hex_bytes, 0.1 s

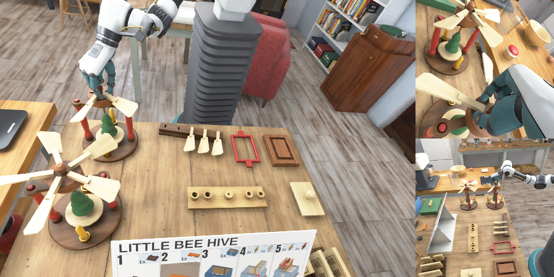R -238 459 553, 6 100 -3, -52 0 -85, 10, tips 15 30 124, 16 64 126, 7 45 64, -10 42 57, -22 41 52. Base. Camera 714, 12 74 66, 99 -17 0

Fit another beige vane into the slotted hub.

800800800800800800E3A8008008007F77F480A8007F282E80180D82180A7F582A800800800
